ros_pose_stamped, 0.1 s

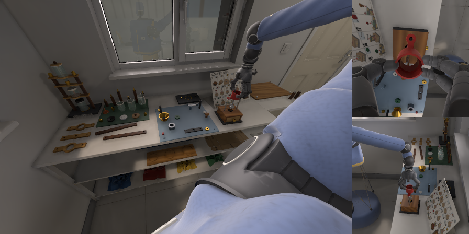R 384 -836 211, -1 0 -100, -87 49 0, 45, tips 0 -35 159, 15 32 159, -15 32 160. Base. Camera 116 -64 628, 57 -48 -66, -65 -76 0
pose: {position: {x: 0.3840, y: -0.8359, z: 0.2114}, orientation: {x: 0.504, y: -0.864, z: 0.000, w: 0.004}}
gripper: {position: 0.0446}
thumb: {thumb_x: 0.0000, thumb_y: -0.0351, thumb_z: 0.1593}
index: {index_x: 0.0152, index_y: 0.0316, index_z: 0.1594}
middle: {middle_x: -0.0152, middle_y: 0.0323, middle_z: 0.1604}
base: {forward: 0.0000, left: 0.0000, turn_left: 0.000}

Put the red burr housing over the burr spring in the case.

pose: {position: {x: 0.3836, y: -0.8358, z: 0.2056}, orientation: {x: 0.504, y: -0.864, z: 0.000, w: 0.004}}
gripper: {position: 0.0297}
thumb: {thumb_x: 0.0000, thumb_y: -0.0259, thumb_z: 0.1560}
index: {index_x: 0.0152, index_y: 0.0219, index_z: 0.1557}
middle: {middle_x: -0.0152, middle_y: 0.0247, middle_z: 0.1570}
